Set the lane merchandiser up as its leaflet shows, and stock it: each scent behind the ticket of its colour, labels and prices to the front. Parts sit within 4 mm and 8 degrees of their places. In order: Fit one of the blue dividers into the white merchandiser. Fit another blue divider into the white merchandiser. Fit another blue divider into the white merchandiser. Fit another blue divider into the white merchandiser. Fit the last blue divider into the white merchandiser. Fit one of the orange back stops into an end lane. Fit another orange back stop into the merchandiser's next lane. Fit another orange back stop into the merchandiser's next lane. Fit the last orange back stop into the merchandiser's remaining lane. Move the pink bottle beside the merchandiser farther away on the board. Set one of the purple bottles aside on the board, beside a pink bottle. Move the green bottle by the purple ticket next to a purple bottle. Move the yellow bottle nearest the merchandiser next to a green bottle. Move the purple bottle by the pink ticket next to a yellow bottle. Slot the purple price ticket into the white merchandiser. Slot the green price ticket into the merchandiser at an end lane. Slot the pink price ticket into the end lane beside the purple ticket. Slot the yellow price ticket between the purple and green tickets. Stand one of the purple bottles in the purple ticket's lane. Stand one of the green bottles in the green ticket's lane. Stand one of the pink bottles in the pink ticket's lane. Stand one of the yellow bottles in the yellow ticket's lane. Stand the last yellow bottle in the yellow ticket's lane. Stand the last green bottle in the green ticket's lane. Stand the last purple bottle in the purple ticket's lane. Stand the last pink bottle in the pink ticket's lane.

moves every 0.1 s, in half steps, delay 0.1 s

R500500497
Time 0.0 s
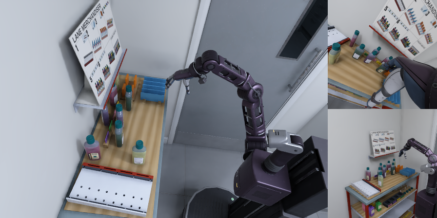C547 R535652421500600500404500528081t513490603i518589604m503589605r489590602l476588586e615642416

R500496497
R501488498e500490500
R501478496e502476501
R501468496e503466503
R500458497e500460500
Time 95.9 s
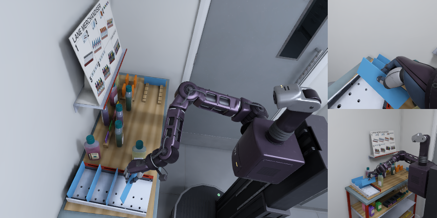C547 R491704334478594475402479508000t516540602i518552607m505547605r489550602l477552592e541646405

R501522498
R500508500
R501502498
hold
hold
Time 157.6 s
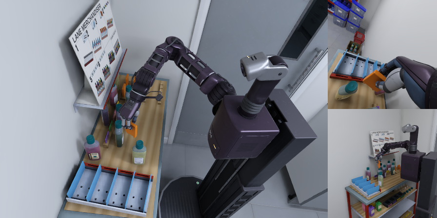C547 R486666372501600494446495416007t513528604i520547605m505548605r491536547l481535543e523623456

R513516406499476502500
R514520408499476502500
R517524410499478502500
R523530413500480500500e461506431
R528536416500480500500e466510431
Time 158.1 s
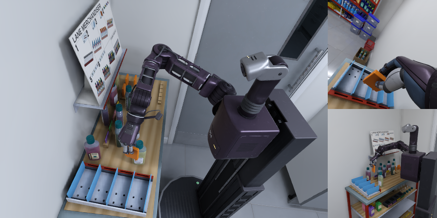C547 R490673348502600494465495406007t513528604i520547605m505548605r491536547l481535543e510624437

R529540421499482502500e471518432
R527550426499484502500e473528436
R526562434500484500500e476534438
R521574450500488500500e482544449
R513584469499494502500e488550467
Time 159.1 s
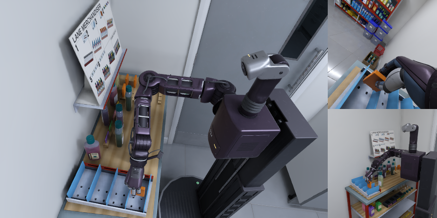C547 R497707328502600494481494402007t513528604i520547605m505548605r491536547l481535543e503644416

R504524498
R503512500
hold
hold
R501500498
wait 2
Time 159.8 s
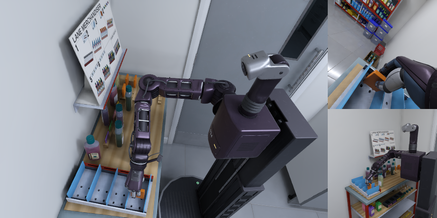C547 R497710328502600494481494402007t513528604i520547605m505548605r491536547l481535543e503647416

R503500500t503512496i498492497
R503502500503500500500
R503506500504498501500
R503508500
R503510503504498501500
R502510501
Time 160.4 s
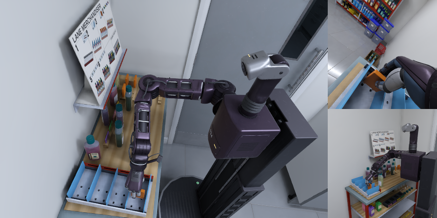C547 R498712328502600496482496402007t513528604i520547605m505548605r491536547l481535543e503647415

R503506500
R503502497500498500500
R501500498
R501500498
hold
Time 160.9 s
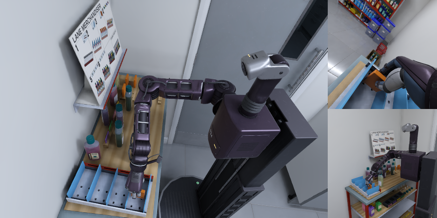C547 R498713328502600497483497401007t513528604i520547605m505548605r491536547l481535543e503648415

hold
hold
hold
R503500500t501511496
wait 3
R503500497
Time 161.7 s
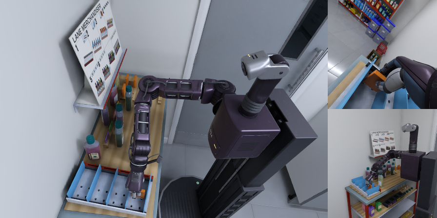C547 R498713328502600497483497401007t513527604i520547605m505548605r491536547l481535543e503648415

R504500495500498500500
hold
hold
R501500498
R501502498
R501504498
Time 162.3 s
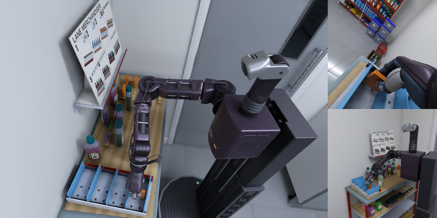C547 R498714328502600497484497401007t513527604i520547605m505548605r491536547l481535543e503648415

R501506498
R503506500
hold
hold
hold
R503502497
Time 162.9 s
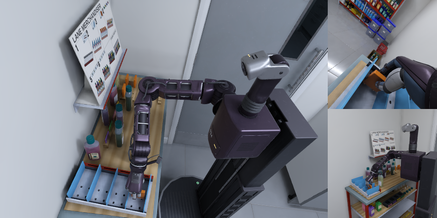C547 R498715328502600497484497401007t513527604i520547605m505548605r491536547l481535543e503649415

hold
R501504498
R501504498
R501506498
hold
R501506498
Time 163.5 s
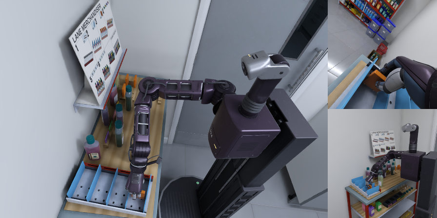C547 R498715328502600497484497401007t513528604i520547605m505547605r491536547l481535543e503649415

hold
R501506498
hold
hold
R501502498
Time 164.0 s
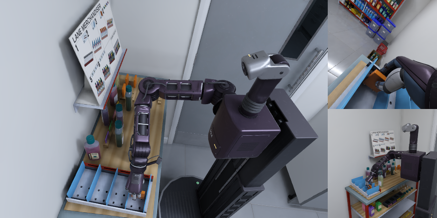C547 R498715328502600497484497401007t513528604i520547605m505547605r491536547l481535543e503649414

R500500500
R500498500
R500498500500502500500
R501498498
hold
hold
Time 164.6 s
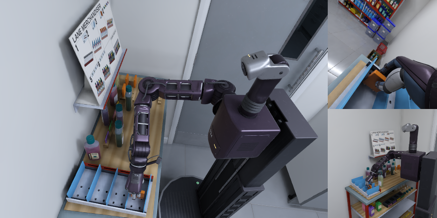C547 R498715328502600497483497401007t513527604i520547605m505548605r491536547l481535543e503649415

R501498496502502501500
R501496496
R503496497500502500500
R504498495
hold
hold
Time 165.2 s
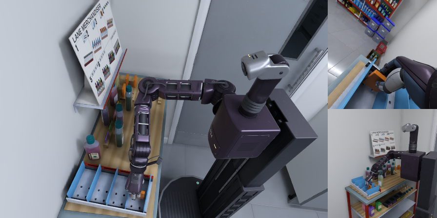C547 R498715327502600497482497402007t513527604i520547605m505548605r491536547l481535543e503649414

hold
R503500500
R502500501
hold
R500500500
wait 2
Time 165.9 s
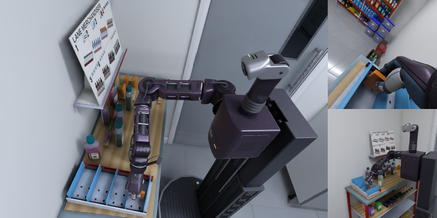C547 R497715328502600497482497402007t513527604i520547605m505548605r491536547l481535543e503649414

hold
R504500498
hold
R504502498
hold
R501504498
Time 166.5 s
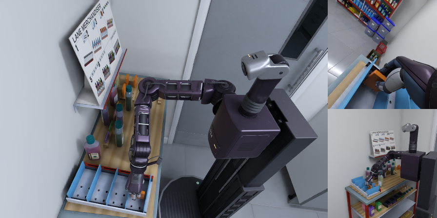C547 R498715328502600497482497402007t513527604i520547605m505548605r491536547l481535543e503650414

R501504498
hold
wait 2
R501502498
R501504498
R501504498e498496496
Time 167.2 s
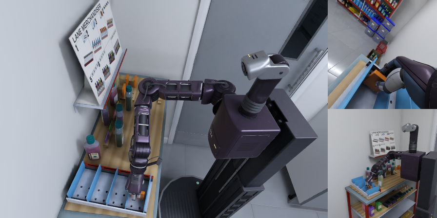C547 R498716328502600497482497402007t513527604i520547605m505548605r491536547l481535543e503650414

R503506500
R504506498t502511497i498491497m500497499
R503508500
R503506500
hold
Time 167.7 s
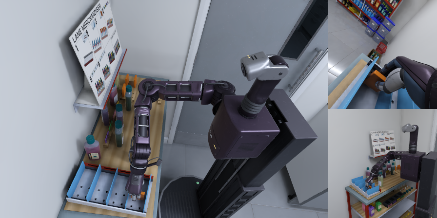C547 R498718328502600497482497402007t512527604i519546605m505547605r491536547l481535543e503651414

R501504498
hold
hold
hold
R501504498
R501506498
R501508498
hold
R501508498
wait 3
R503506500
R503504500
R501500498
R501498498
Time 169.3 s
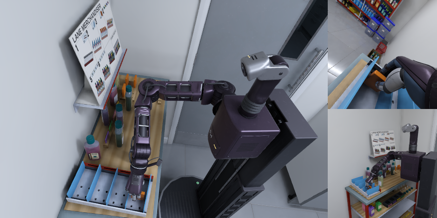C547 R498718328502600497482497402007t512527604i519546605m505547605r491536547l481535543e503651414

R501496498
hold
R501496498
hold
hold
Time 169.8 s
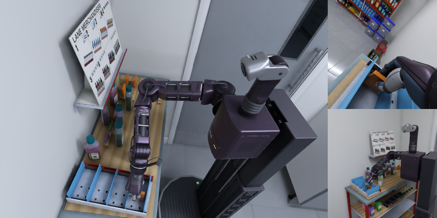C547 R498717328502600497482497402007t512527604i519546605m505547605r491536547l481535543e503650414

hold
hold
R503502500
R503504500
R503506500
hold
R504504498
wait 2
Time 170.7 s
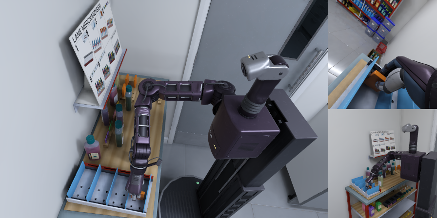C547 R498718328502600497482497402007t512527604i519546605m505547605r491536547l481535543e503651414

Rt502509498i500494498m500498499
Rt501503500i500498500m500499500
Rt500499500i500501500m500501500
Rt500497500i499503500m500503500
Rt500495500i499505500m500505500
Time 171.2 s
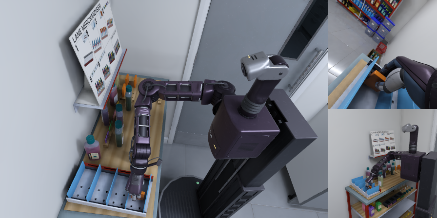C547 R498718328502600497482497402011t512525605i519548605m505549605r491536547l481535543e503651414

R501502498t501488499i500516499m500514500r500500501l500499503
Rt501492500i500513500m500511500r500498505
Rt500496500i501509500m500508500r500499504l501498505
Rl500500503
Rt500501500r500500502l500500502
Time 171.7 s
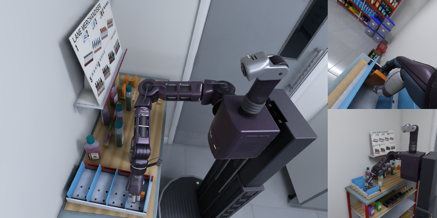C547 R498719328502600497482497402032t512517604i520562605m505561605r491534552l482534547e503651414

Rl500500501
Rl500500501
Rr500500502l501500501
Rl501500501
hold
Rr500500501l500500501
R503494500
R503486500l500499501
R501472498
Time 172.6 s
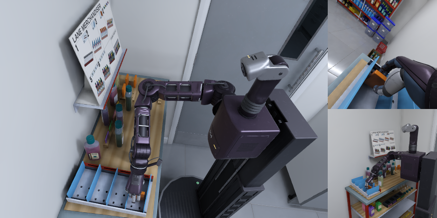C547 R498717328502600497482497402032t512517604i520562605m505562605r491534555l482533550e503651414

R501460498
R500448500
R499438504
R493432518502504504500
R488430534503508505500e506442534
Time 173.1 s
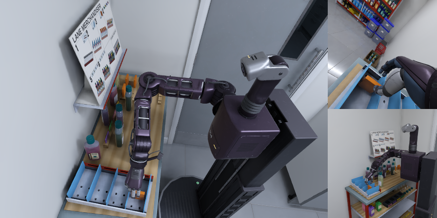C547 R497703330501600497481498402032t512517604i520562605m505562605r491534555l482533550e503641418

R481434552504512508500
R476442566504514508500
R474448572504516508500
R476450573506518508500
R479456576506518508500
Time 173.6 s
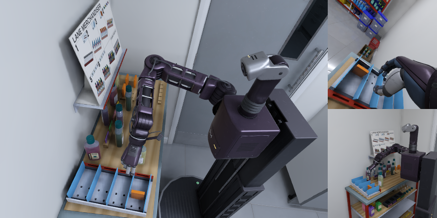C547 R490688347493600501468499405032t512517604i520562605m505562605r491534555l482533550e508629434

R481462580505520507500e536470566
R482470584505520507500
R484474588505522507500
R489480589505522504500
R493486587503522503500
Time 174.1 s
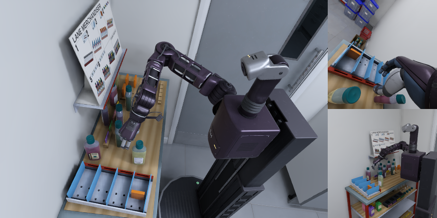C547 R485680371488599506450499413032t512517604i520562605m505562605r491534555l482533550e519625452

R498492590503524503500
R502494592503524503500
R502494592502524501500e565508559
R503496588503524500500
R503498591503524500500
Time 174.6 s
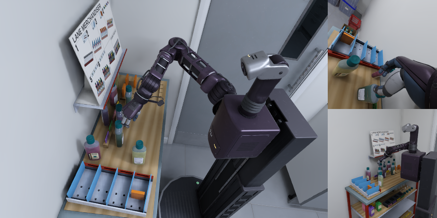C547 R485678396488599510432500426032t512517604i520562605m505562605r491534555l482533550e535628468

R501500589502524501500
R501498589502524501500
R500496591502524501500
R497498591503524500500
R497500591501524498500
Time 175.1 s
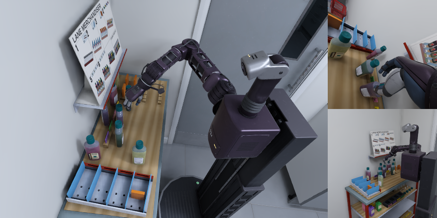C547 R485678421490599513418499443032t512517604i520562605m505562605r491534555l482533550e553634478

R499502592500524500500
R500502591500522500500
R502502592500522500500
R500504591498522499500
R497506591497522500500
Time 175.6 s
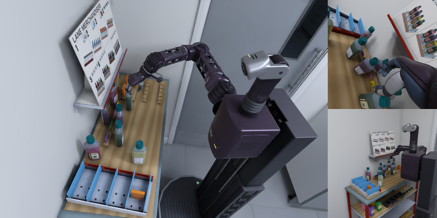C547 R485679447494599513408499462032t512517604i520562605m505562605r491534555l482533550e567640482

R496508590497520500500e530518504
R496510590496520499500e524518502
R496510590496520499500e520514501
R497510591496520499500
R496512593496520499500
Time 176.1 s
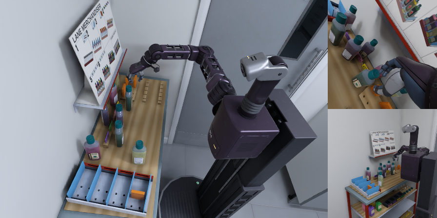C547 R484682471497600509402499479032t512517604i520562605m505562605r491534555l482533550e573643483

R496512593494520501500
R494512591494520501500
R493510590496520499500
R493510590496518499500
R493518590496518499500
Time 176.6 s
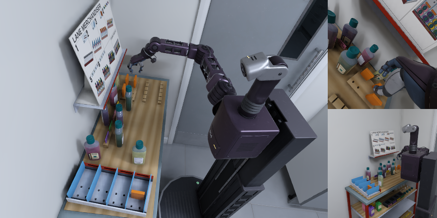C547 R482685497499600504400499497032t512517604i520562605m505562605r491534555l482533550e570642482

R492530585496518499500
R492550566496514499500e457488493
R492566548497510500500e454492490
R494574526e458502491
R495576509503502500500e464512491
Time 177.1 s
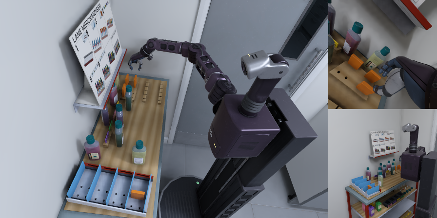C547 R480699513500600499400500508032t512517604i520562605m505562605r491534555l482533550e559641480

R497566500
R498554499
R498542499
R501532498
R503526497
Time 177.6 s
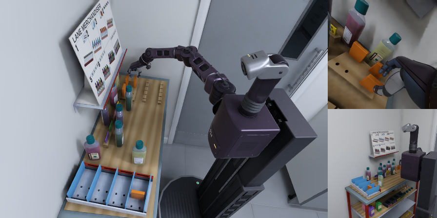C547 R479713514500600500400500508032t512517604i520562605m505562605r491534555l482533550e553645478

R503522497
R501518496
R501514496
hold
R503500497
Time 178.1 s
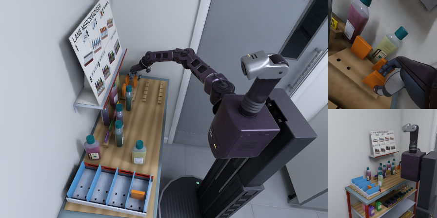C547 R480718514500600500400500508032t512517604i520562605m505562605r491534555l482533550e551647477

R503498497
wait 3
R501496496
R499496494
hold
hold
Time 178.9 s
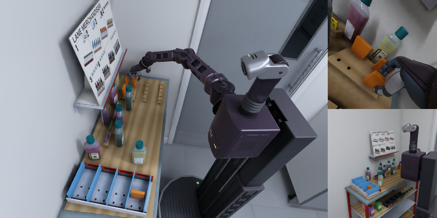C547 R479718514500600500400500508032t512517604i520562605m505562605r491534555l482533550e551647477

hold
Rt500505500i500494500m500495500
hold
Ri500494500
Rt500504500i500494500m500495500
Rt500503500i500494500
Rt500504500i500494500m500495500
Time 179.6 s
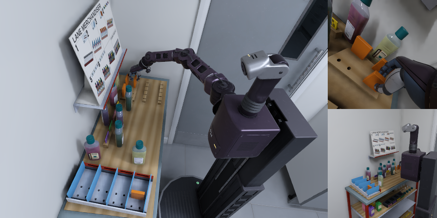C547 R479718514500600500400500508019t513523604i520554606m505555605r491534555l482533550e551647477

Rt500504500i500494500m500495500
Rt500504500i500494500m500495500
Rt500504500i500494500m500495500
Rt500499500i500499499m500495500
Rm500495500
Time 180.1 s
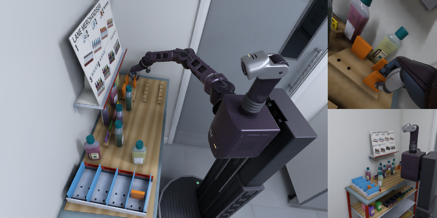C547 R479718514500600500400500508009t513526605i520547607m505548605r491534555l482533550e551647477

Rt500505499i499495499m500499500
Rt501511498i499493499m500499499l500500499
Rt501516496i498491498m500498498r500500498l501500498
Ri498491497m500495497
R503496497r500500498l501501498
